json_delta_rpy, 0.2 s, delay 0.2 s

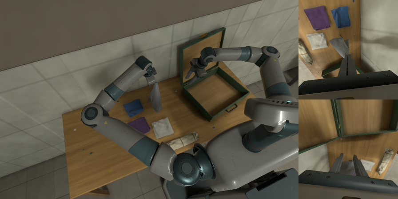R 601 -120 288, 17 20 -96, -98 9 -16, 41. L 636 137 358, 24 -28 -93, 97 0 25, 2. Base. Camera 24 374 1168, 51 -17 -84, -37 -93 -4

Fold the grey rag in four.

{"right": {"position": {"x": -0.7, "y": -7.5, "z": -11.3}, "rotation": {"roll": -0.4, "pitch": -0.1, "yaw": 2.9}}, "left": {"position": {"x": 3.3, "y": -10.5, "z": 2.5}, "rotation": {"roll": 2.7, "pitch": -1.5, "yaw": -6.5}, "grip": 0.02}}
